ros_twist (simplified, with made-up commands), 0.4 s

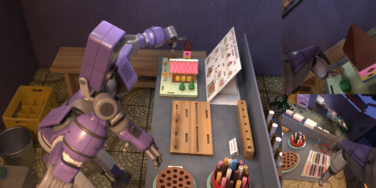R 419 -269 1284, 0 0 -100, 100 0 0, 96, tips 15 -12 123, 21 106 124, 4 106 125, -13 107 122. L 147 855 902, 0 2 -100, 31 -95 -2, 14, tips 15 -26 125, 15 -67 126, 6 -43 74, -10 -41 66. Base. Camera 717 -904 2171, -31 68 -66, 92 39 -3

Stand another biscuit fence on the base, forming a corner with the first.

right_twist: {linear: {x: 0.000, y: 0.000, z: 0.000}, angular: {x: 0.00, y: 0.00, z: 0.00}}
right_gripper: {position: 0.096}
right_thumb: {thumb_x: 0.000, thumb_y: 0.000, thumb_z: 0.000}
right_index: {index_x: 0.000, index_y: 0.000, index_z: 0.000}
right_middle: {middle_x: 0.000, middle_y: 0.000, middle_z: 0.000}
right_ring: {ring_x: 0.000, ring_y: 0.000, ring_z: 0.000}
left_twist: {linear: {x: 0.000, y: 0.000, z: 0.000}, angular: {x: 0.00, y: 0.00, z: 0.00}}
left_gripper: {position: 0.014}
left_thumb: {thumb_x: 0.000, thumb_y: 0.000, thumb_z: 0.000}
left_index: {index_x: 0.000, index_y: 0.000, index_z: 0.000}
left_middle: {middle_x: 0.000, middle_y: 0.000, middle_z: 0.000}
left_ring: {ring_x: 0.000, ring_y: 0.000, ring_z: 0.000}
cmd_vel: {linear: {x: -0.150, y: -0.047}, angular: {z: 0.007}}
